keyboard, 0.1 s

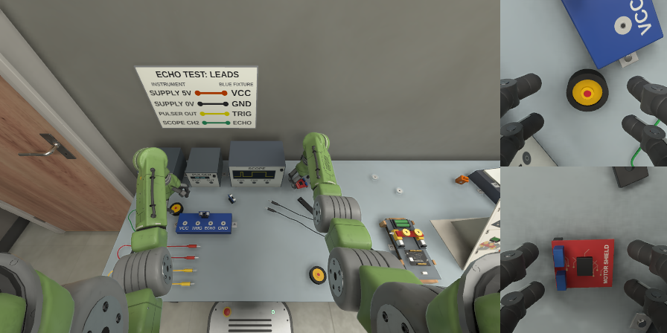R 244 770 514, 0 100 -1, -96 0 -28, 70, tips 18 -43 147, 18 43 147, -18 43 147, -18 -43 147. L -297 700 373, 0 100 0, -50 0 -87, 67, tips 19 42 146, 18 -41 147, -18 -42 147, -18 42 147. Base. Head 0 52. Camera 1598, 0 79 62, 100 0 0

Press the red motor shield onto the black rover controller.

R> f3
